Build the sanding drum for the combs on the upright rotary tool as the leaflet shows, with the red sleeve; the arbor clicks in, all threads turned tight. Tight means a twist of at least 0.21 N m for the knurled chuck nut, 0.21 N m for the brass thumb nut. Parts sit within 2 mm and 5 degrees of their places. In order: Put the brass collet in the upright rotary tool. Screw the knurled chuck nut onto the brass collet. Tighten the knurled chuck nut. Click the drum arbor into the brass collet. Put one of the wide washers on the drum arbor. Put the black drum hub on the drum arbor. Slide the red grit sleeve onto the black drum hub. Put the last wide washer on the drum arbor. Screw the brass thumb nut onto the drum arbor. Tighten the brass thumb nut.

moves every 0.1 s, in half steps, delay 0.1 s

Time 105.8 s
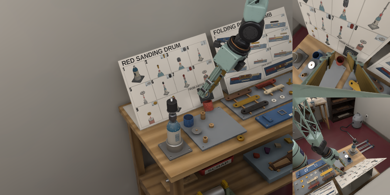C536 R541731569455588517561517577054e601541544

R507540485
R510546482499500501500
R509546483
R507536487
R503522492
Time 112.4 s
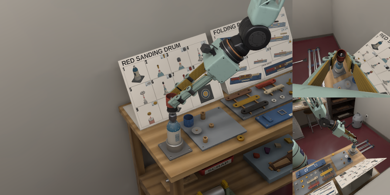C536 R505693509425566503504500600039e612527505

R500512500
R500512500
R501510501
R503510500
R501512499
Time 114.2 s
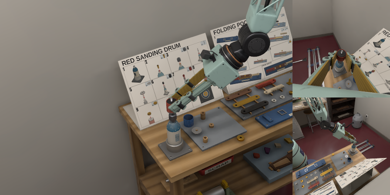C536 R505698509425567503504500600040e607530505

hold
hold
hold
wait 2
R513496502500502500500
R530492502500504497500
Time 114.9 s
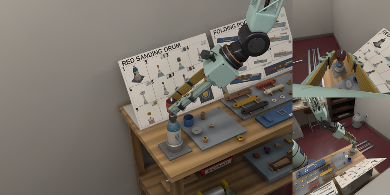C536 R506698509426567503504500600054e608529505

R555488508500510494500
R571494518500514489500
R576524535499522482500
R565554549497528477500
R545584554496534473500
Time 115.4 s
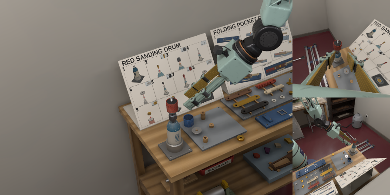C536 R522701515434574512518501598054e614526504

R528598551495536472500
R515604544492534472500
R505604537492530474500
R503590525493524479500
R501574513496516484500
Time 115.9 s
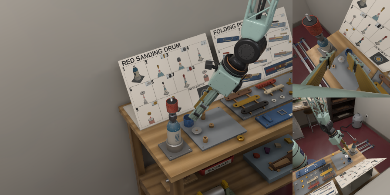C536 R526725525456587520543501590054e596538506

R503552506497510489500
R503534503499506493500
R501516501
hold
hold
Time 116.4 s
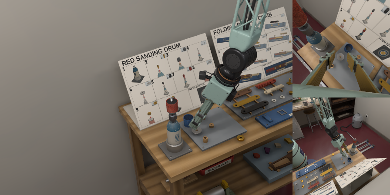C536 R526733526462590521548500588054e589543507

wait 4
R499510499
R499522499
R499538499
R500544500
R500538500
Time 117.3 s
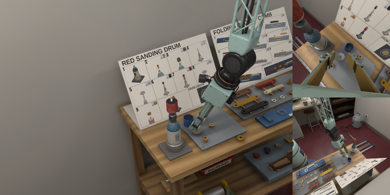C536 R526739526462590521548499588054e583549507

R500526500
hold
R500504500
hold
R500500500499500501481
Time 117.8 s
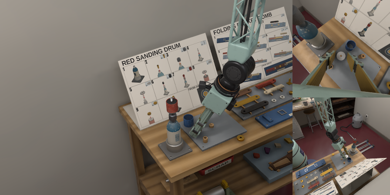C536 R526743526462590521548500588054e580552507

hold
R500500500500500500500
hold
hold
hold
